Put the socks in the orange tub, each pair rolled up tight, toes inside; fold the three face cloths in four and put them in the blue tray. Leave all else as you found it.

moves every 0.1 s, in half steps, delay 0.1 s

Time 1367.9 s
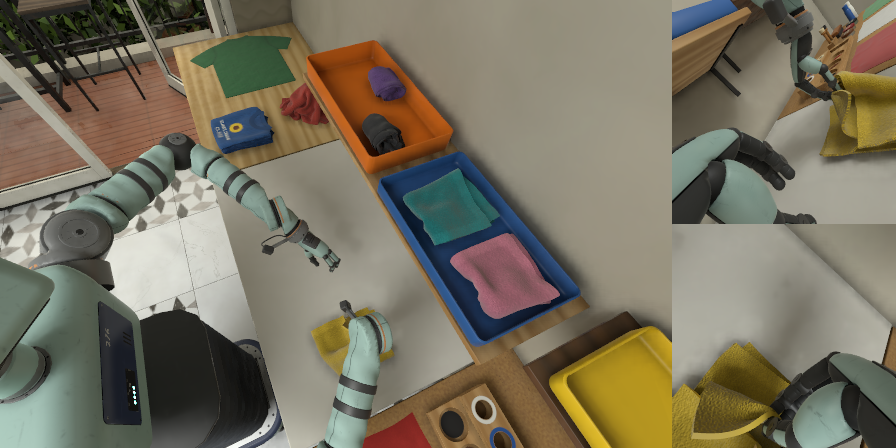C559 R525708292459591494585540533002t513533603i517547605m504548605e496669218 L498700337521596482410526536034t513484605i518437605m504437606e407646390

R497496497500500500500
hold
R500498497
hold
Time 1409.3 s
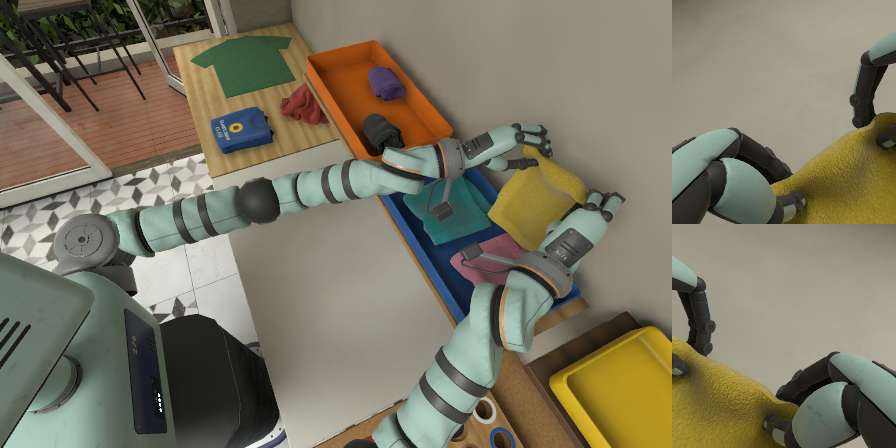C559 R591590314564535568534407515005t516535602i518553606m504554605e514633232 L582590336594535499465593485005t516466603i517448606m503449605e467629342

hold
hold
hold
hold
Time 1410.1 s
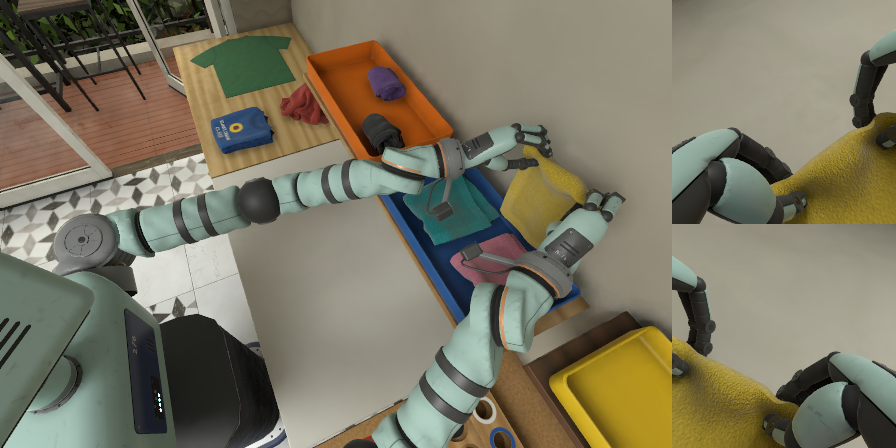C559 R591590314564535568534407515005t516535602i518553606m504554605e514633232 L582590336594535499465593485005t516466603i517448606m503449605e467629342

hold
hold
hold
hold
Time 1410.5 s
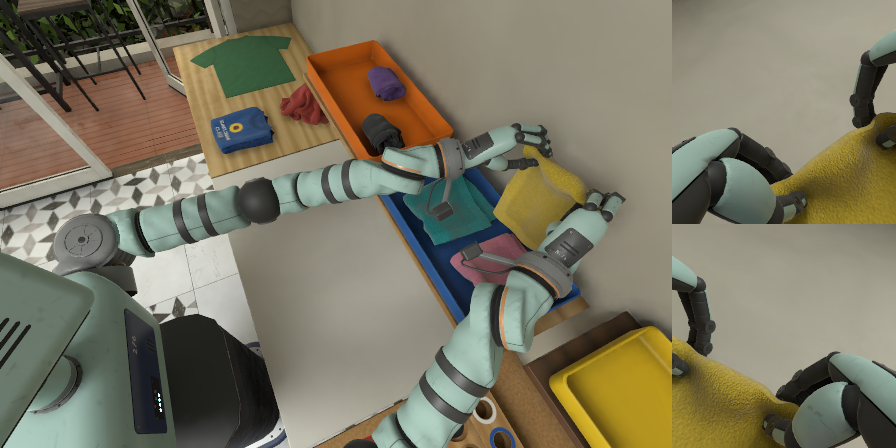C559 R591590314564535568534407515005t516535602i518553606m504554605e514633232 L582590336594535499465593485005t516466603i517448606m503449605e467629342

hold
hold
hold
hold
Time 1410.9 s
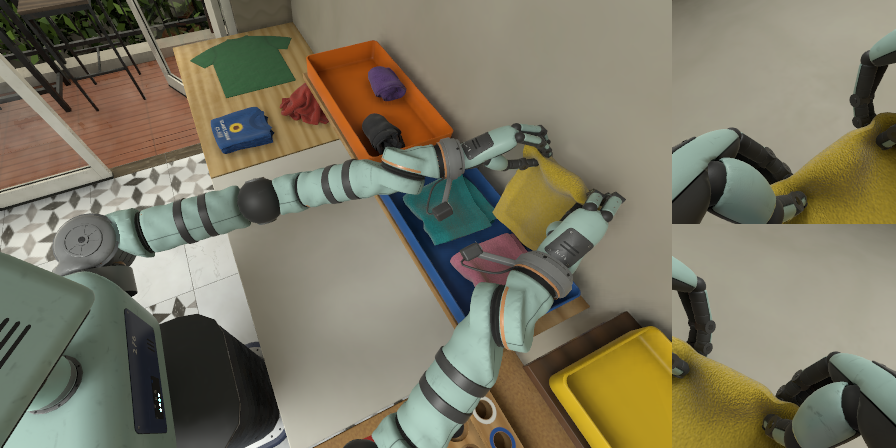C559 R591590314564535568534407515005t516535602i518553606m504554605e514633232 L582590336594535499465593485005t516466603i517448606m503449605e467629342

R500502508 L498502510
R503506519500500497500 L502506520500500497500
R506508524 L503508524502500496500
R506508524501500499500 L503508524
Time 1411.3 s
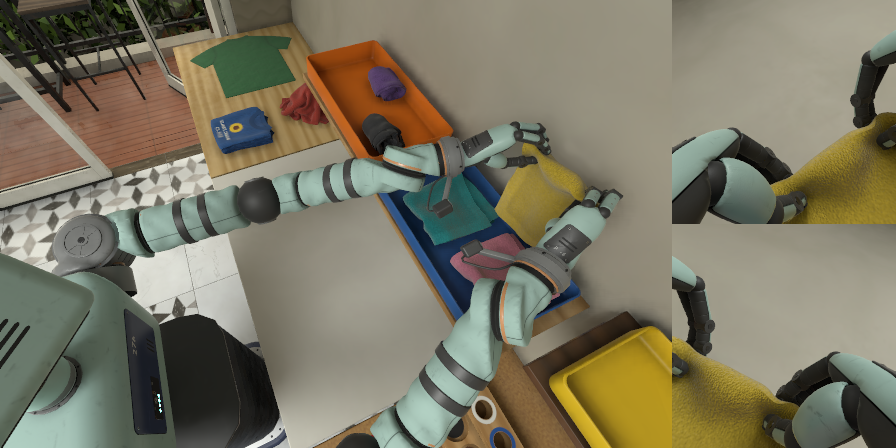C559 R593591316565534568533407515005t516535602i518553606m504554605e513632234 L583591338594534499466593485005t516466603i517448606m503449605e467628342

R503506521503500497500 L502506526501498499500
R502508520 L503506524500498497500
R503508521500500497500 L502506523502500496500
R503508519500500497500 L502508520
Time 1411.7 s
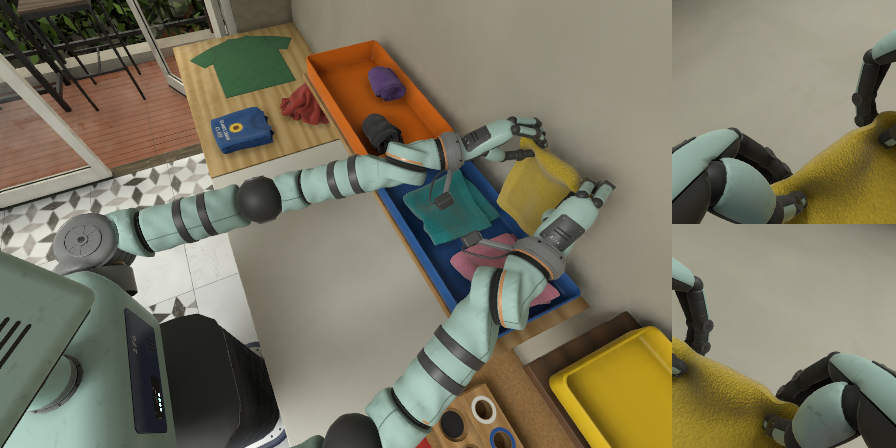C559 R595593322565532569532406514005t516535602i518553606m504554605e511630239 L585594344595532500468594486005t516466603i517448606m503449605e467627341

R499512511 L498512513
R496518501 L494516503
R494520497 L493518498
R494520497 L493518498
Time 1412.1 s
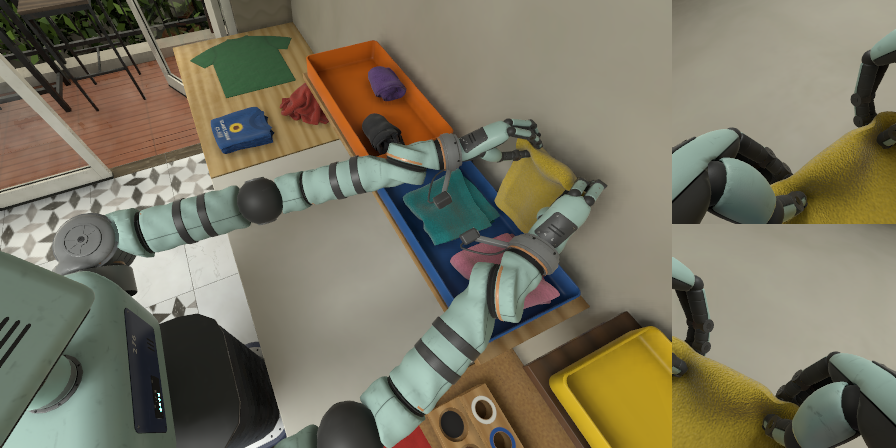C559 R596597324565532569531406514005t516535602i518553606m504554605e509628243 L586597347595532500468594486005t516466603i517448606m503450605e467627341

R494518497 L494518500
R493518495 L492516500
R483514494499500501500 L482514495499498501500
R475512490498500504500 L475510490498498504500
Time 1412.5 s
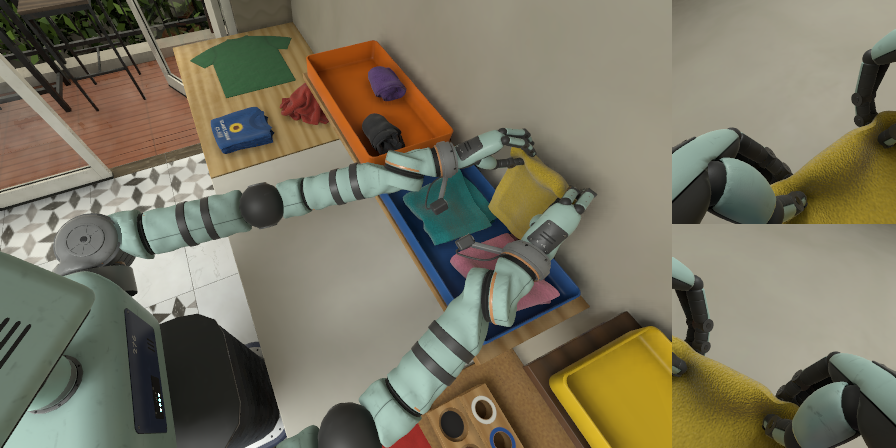C559 R595602324565532569532406514005t516535602i518553606m504554605e509633243 L586602346595532500468594486005t516466603i517448606m503450605e467632341

R472508487498500504500 L472508487497500506500
R472508487497500506500 L471508489497500506500
R471508486497500508500 L469508487497500506500
R468506486497500508500 L469506487497502508500
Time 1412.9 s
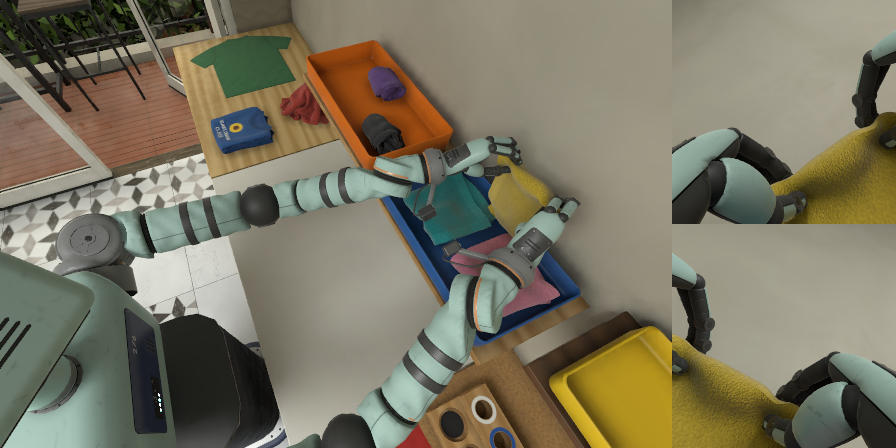C559 R590605322564536568536408516005t516535602i518553606m504554605e510642239 L580605344593536500464592484005t516466603i517448606m503450605e465640346

R468504486497500508500 L468506486497502508500
R469504487497498506500 L469504487497500508500
R479502492498498504500 L481502491
hold
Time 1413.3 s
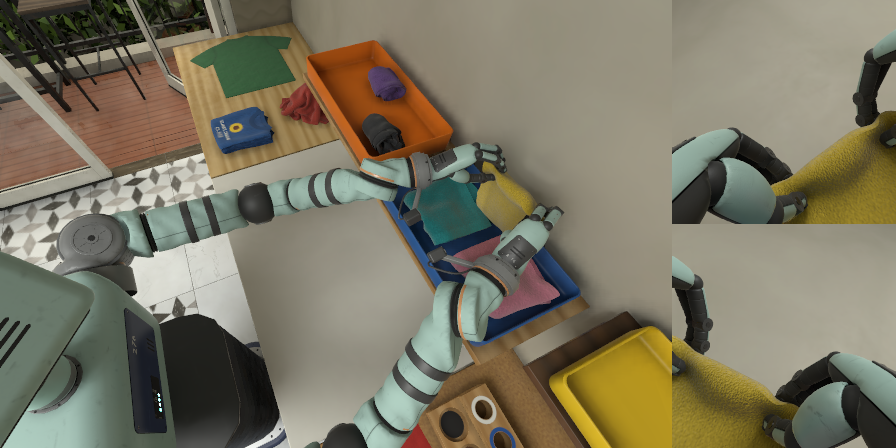C559 R584607319561541567541410518006t515535602i518553606m504554605e510648236 L574607342591542499459589482005t516466603i517448606m503450605e462645351

hold
Lt500484493
hold
hold
L494494500
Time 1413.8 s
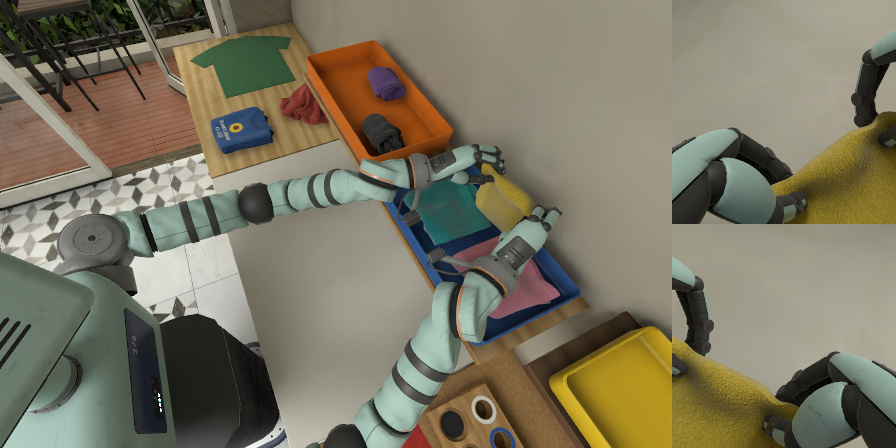C559 R584607319561542567541411518006t515535602i518553606m504554605e510649235 L574607341591542499458589482005t516466603i517448606m503450605e461645351

L494494503e498492507
R496496498
hold
hold
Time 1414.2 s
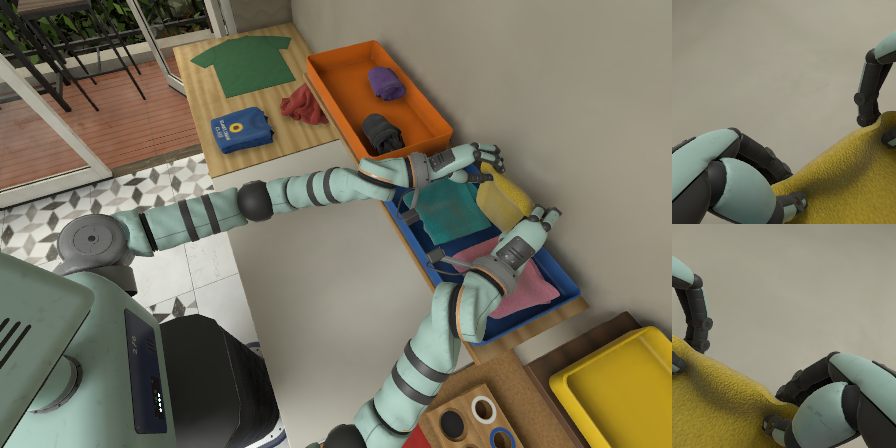C559 R584607319561542567541411518006t515535602i518553606m504554605e510649235 L574607342591542499458589482005t516466603i517448606m503450605e461644352

R497496497
hold
hold
L496496498
hold
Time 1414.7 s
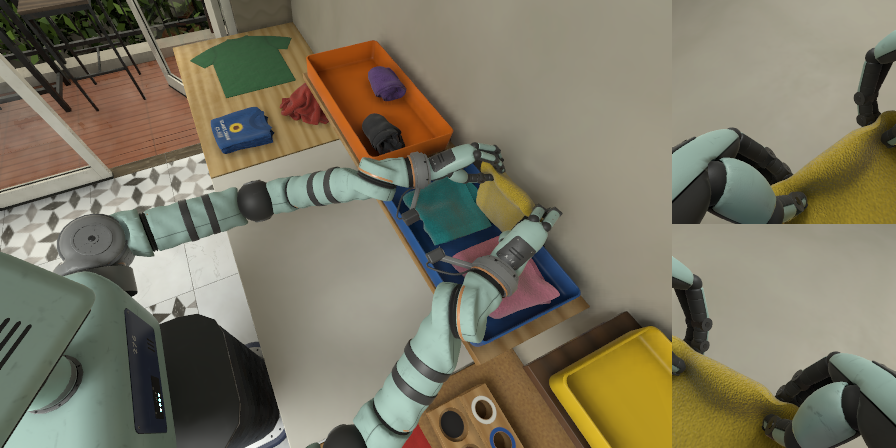C559 R584607319561542567541411518006t515535602i518553606m504554605e510649235 L574607342591542499458589482005t516466603i517448606m503450605e461644352

hold
R485504492498500504500 L488504492497500503500
R477510486497500506500 L477512486497500506500
R472512485495500507500 L471514483497500508500
R472514485497500508500 L472514485497500508500
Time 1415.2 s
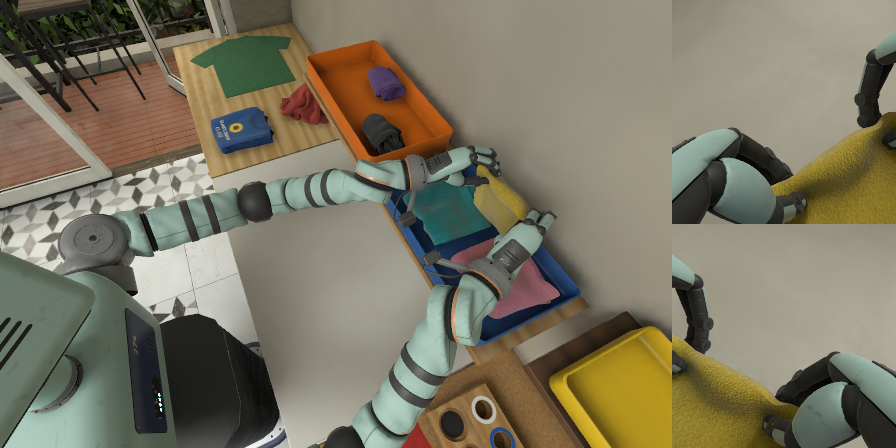C559 R582608318560544567544412519006t515535602i518553606m504554605e510651234 L572608341590544498456588481005t516466603i517448606m503450605e460647353

R472516485497500508500 L471516486495500510500
R472520487495500510500 L471518486495500510500m501508496
R471520489495500513500 L472520487495500510500
R471522489494500511500 L474520489495500510500
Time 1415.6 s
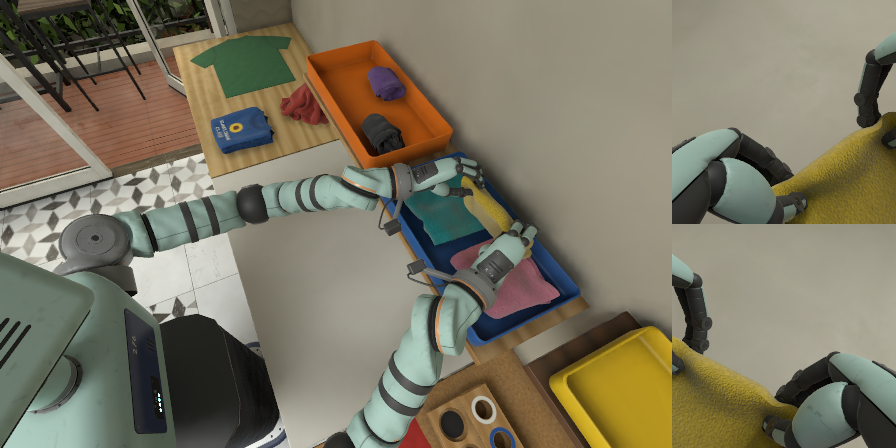C559 R576613315557550565549416522006t515535602i518553606m504553605e509657232 L566613337586550497450584478005t516467603i517448606m503450605e458651355

R472520487495500510500e496516487 L474522489495500510500
R475520488497500508500 L474522489495500510500
R476522489497500508500t500515494 L475522488497500508500
R475522490497500508500 L476522489497500508500
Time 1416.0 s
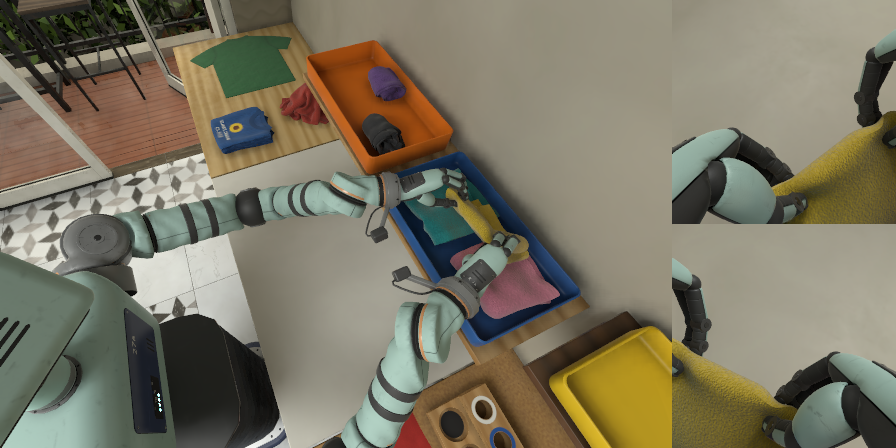C559 R570618312553556563556421524006t515534602i518553605m504553605e508661230 L560618335583556495444579475005t516467603i517448605m503450605e456656355

R479520492495500507500 L479520492497500508500
R482518492497500506500m500494498 L482520492498500507500t500483493
R483520494498500507500 L485520492498500507500
R485518492497500506500i499485494 L485518492497500506500
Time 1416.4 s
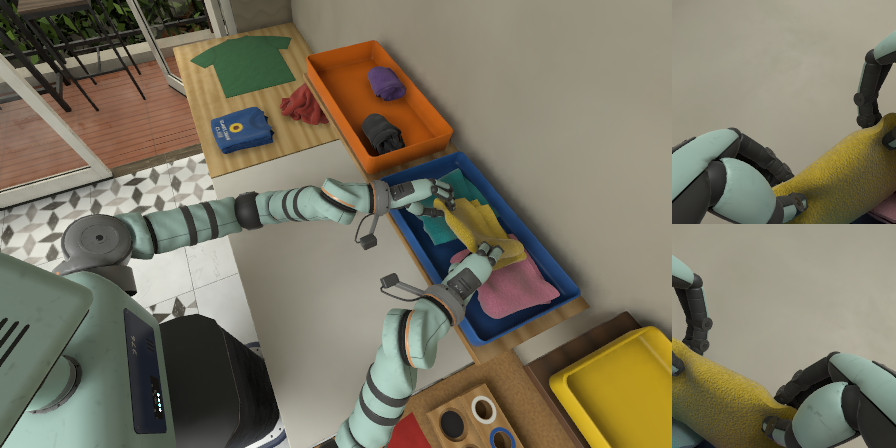C559 R566624311550561562560424526006t515534603i518553605m504553605e506666229 L556624333579561494440576474005t515467603i517449605m503450605e454660355

R490514495497500506500 L489514494497500506500
R494512497497500506500 L494512497497500506500e497498506
R496512498497500506500 L497510500498500504500i500515494e497498506
R497510500 L497510500498500504500
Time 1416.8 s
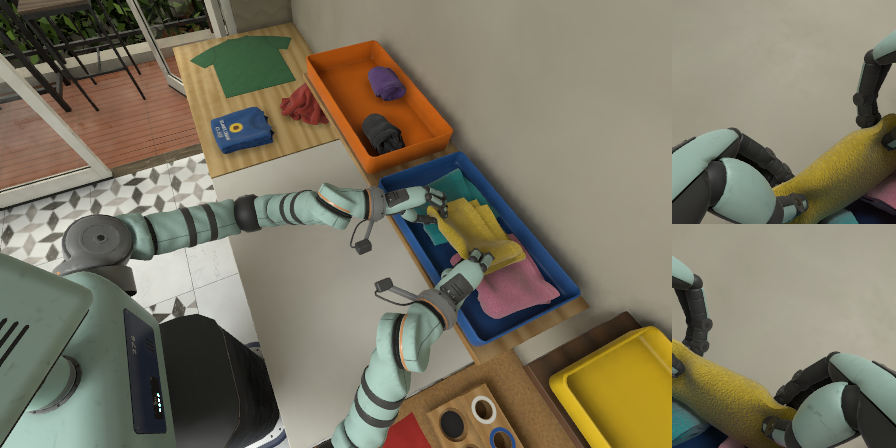C559 R564628310547564561564428527006t515534603i518552605m504553605e505668229 L554628332576564492437572472005t515467603i517449605m503450605e452662356

R503506503 L503506500
R508502503 L508502503
R510500505 L510500505
R510500505 L510498505
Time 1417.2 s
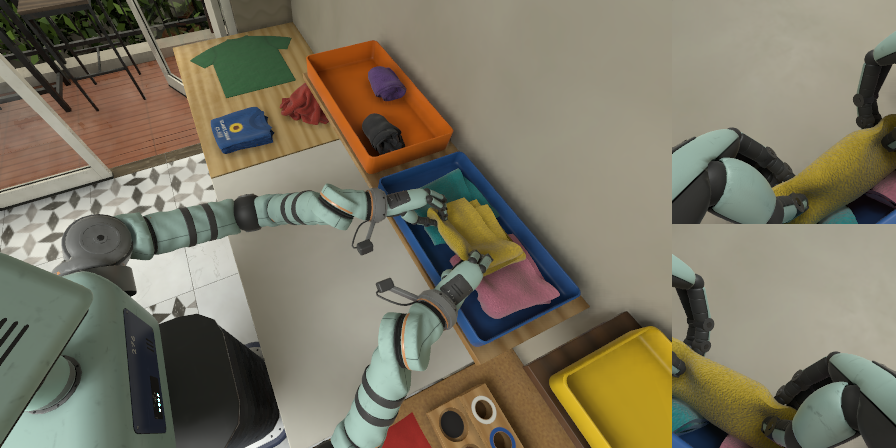C559 R565630310546565560565429528006t515534603i518552605m504553605e504668229 L555630333575565492435571471005t515468604i518449605m503450605e453662356

R510498505 L510498505
R510498502 L510500505
R504498502
R500498500
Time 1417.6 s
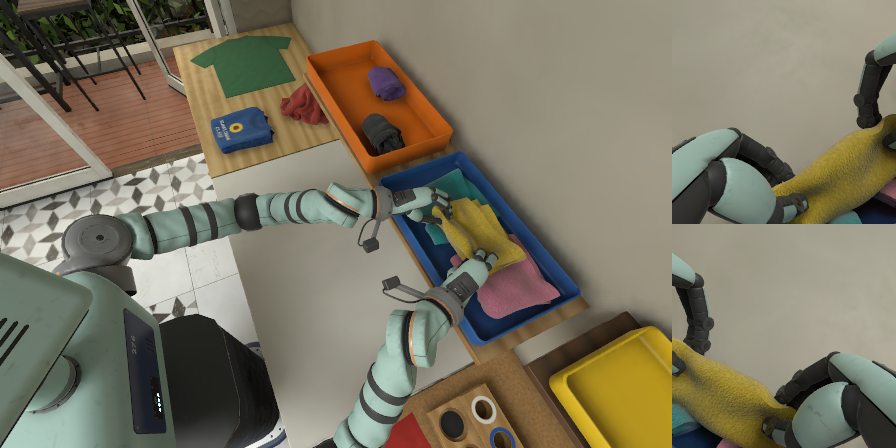C559 R568631311546565560565429528006t515534603i518552605m504553605e505667229 L558631334575565492435571471005t516468604i518449605m503450605e453661355

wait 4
R499498499 L499498499
hold
L499498499
hold
hold
R492498497 L492498497
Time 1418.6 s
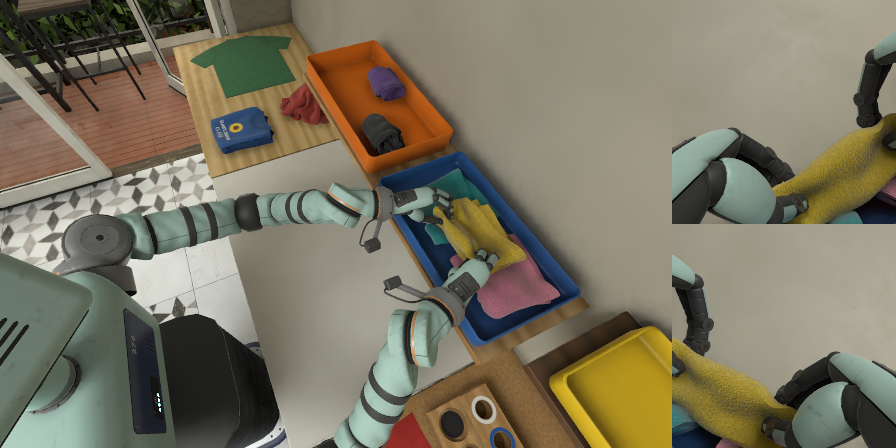C559 R568631311546565560564429528006t515534603i518552605m504553605e505667229 L558631334575565492435571471005t516468604i518449605m503450605e453661355

R486498494 L486500494501500499500
R482498492 L482500492
R482500492501500499500 L482498492
R483500494 L485498492500500497500
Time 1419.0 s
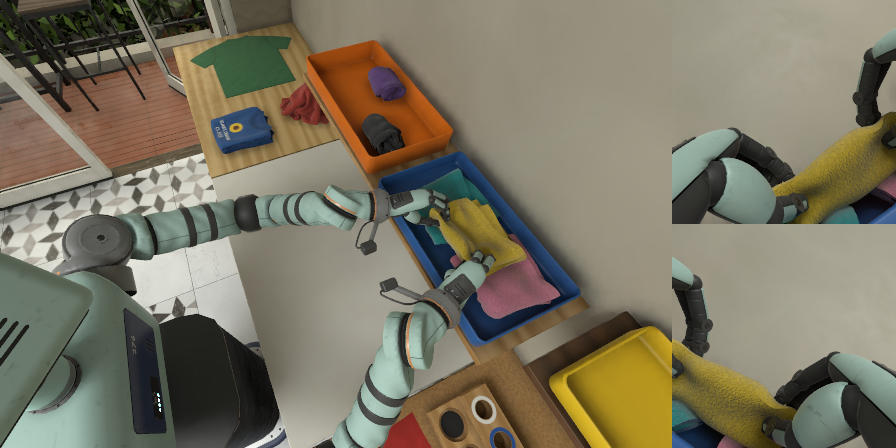C559 R566631310546565560565429528006t515534603i518552605m504553605e504669229 L556632333576565492436571472005t516468604i518449605m503450605e452662355

R485500492 L485500492
hold
hold
R497496500
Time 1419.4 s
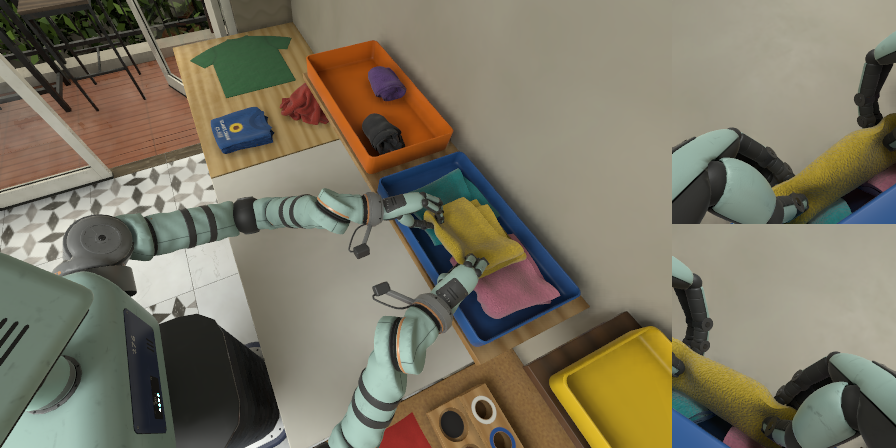C559 R564632309547565560564428527006t515534603i518552605m504553605e503671228 L554632332576564492437572472005t516468604i518449605m503450605e451664355

hold
L496496498
R496494498497500506500 L496494498498500507500t499484493i499514495m500507497
R494492497495500513500 L496494498494500514500t499485494i499513496
R494492497494500517500t500511496i499488496m500495498 L496492498492500515500t499489496i499510497m501505498
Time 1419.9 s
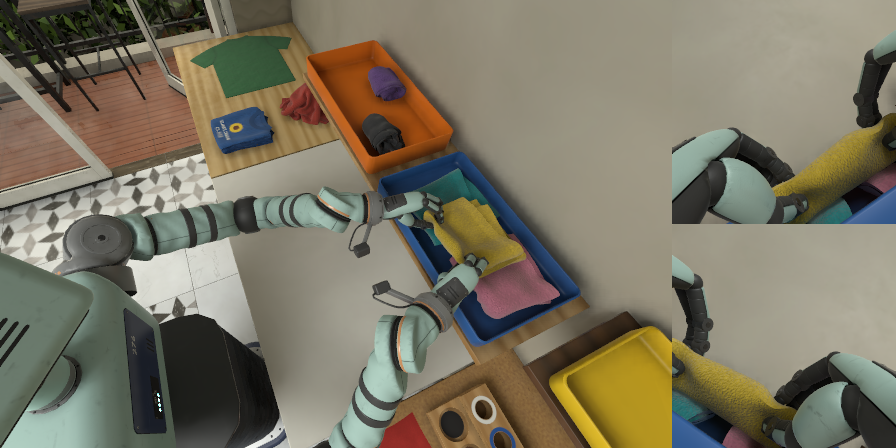C559 R563632309544567560566431528006t515534603i518552605m504553605e503670228 L554632332574567491434569471005t515468604i518449605m503450605e452664355

R497492497492500515500t499499500i499496499m500499500 L494492497494500517500t498498499i500503498m501500499
R496492498492500515500t498492501i500501500m500501500 L494492497494500517500t498506500i500497499m500496500
R494492497494500517500t498492501i500502500 L494492500492500515500t497504500i500498500m500498500
R494492497494500517500t498489501i500506500m499505500 L494492500492500515500t497509500i500494500m500493500
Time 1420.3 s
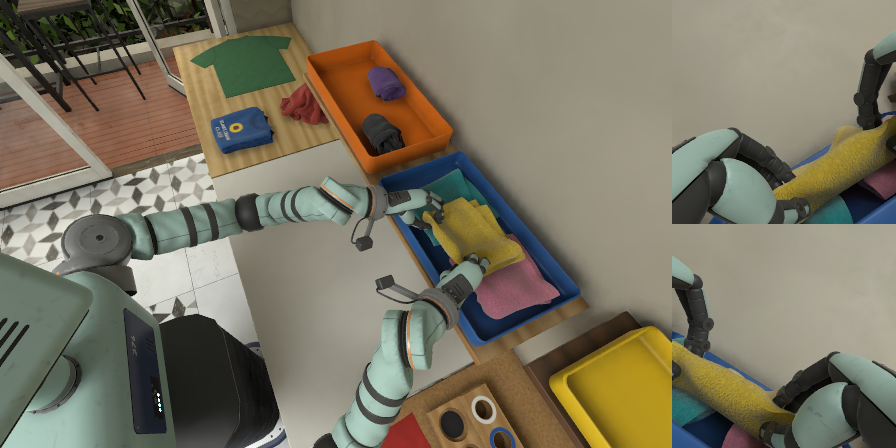C559 R563631309536575556574441532012t514528604i518553605m504554605e505666231 L553631332565575487426559468012t514473604i518448605m503448605e454660355

R496492498492500515500t499493500i500504500m499503500 L496492498494500517500t498506500m500495500
R496492498492500515500t500493500i500506500m500506500 L496492498494500517500t499509500i500493500m500492500
R494492497494500517500t500499500i500502500m500502500 L496492498494500517500t500503500i500498500m500498500
R494492497494500517500t500496500i500505500m500505500 L496492498494500517500t501505500i500495500m500495500
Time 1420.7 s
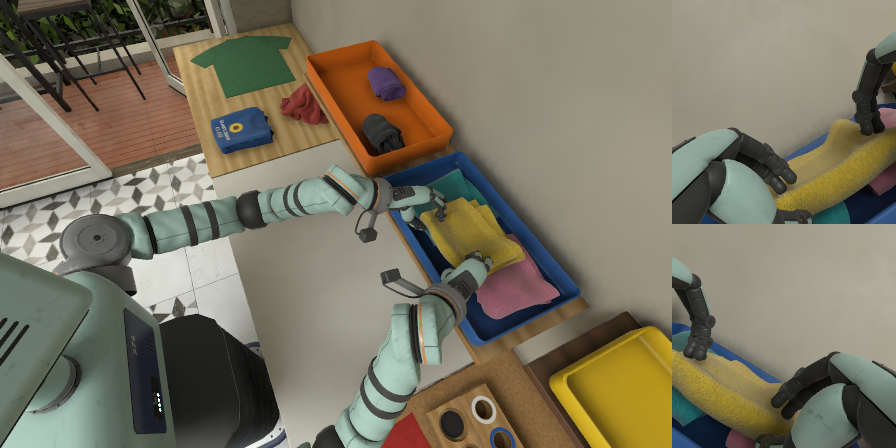C559 R562630308526582552581452535027t512519604i518559605m503559605e506661235 L552631332555582483419547465027t512481604i518441605m503441605e457655353

R497492497494500514500t500498500i500502500m500502500 L494492497494500514500t501502500i500497500m500498500
R494488497496500504500t500494500i500507500m500507500 L492488497498500504500t500506500i500493500m500494500
R492484497500500494500t500498500i500502500m500502500 L492486497502500496500t500502500i500497500m500498500
R492484497505500490500t500494500i500506500m500506500 L492484497505500490500t500507500i500493500m500493500e495500510
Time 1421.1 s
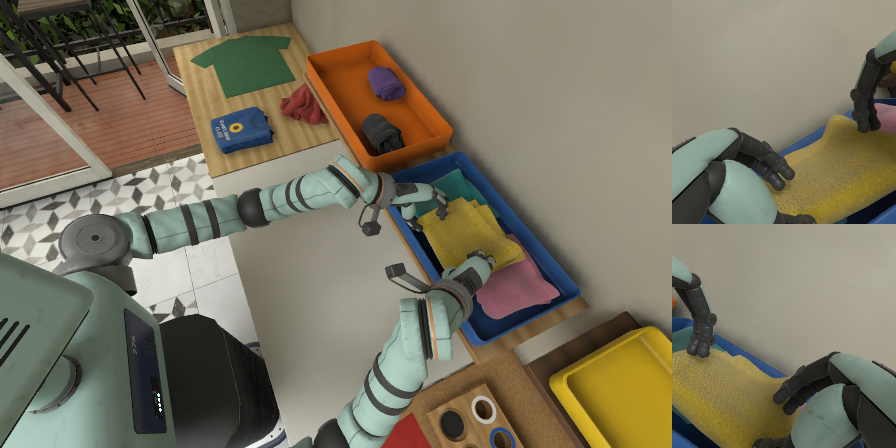C559 R561629308520585549584459536035t512515604i518564605m503564605e507657237 L551629331550585481416541464036t512485604i518436605m503437605e459652352

R492484497506500489500t500498500i500501500m500501500 L492482497505500487500t500502500i500498500m500498500
R492484497506500489500t500493500i500507500m500507500 L493484498503500489500t500507500i500493500m500493500
R493480495505500490500t501493500i500506500m500506500 L492482497505500490500t500506500m500494500
R489468494m500506500 L489468494m500495500
